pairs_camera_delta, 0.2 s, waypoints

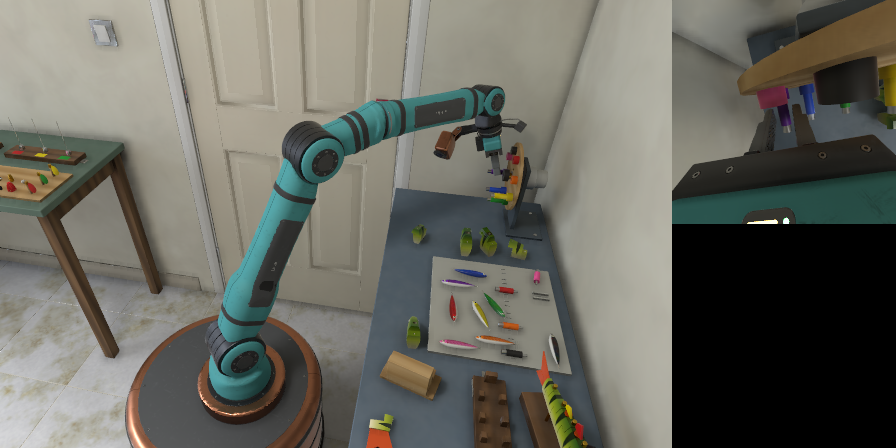R 490 -169 1407, 32 79 52, -19 60 -78, 24. Base. Camera 875, 0 -79 -61

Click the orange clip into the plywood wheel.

position x=-30 y=-15 z=-32 rotation rx=+2.2 ry=+4.6 rz=+2.0 | base forward=+0 left=+0 turn_left=+0.0
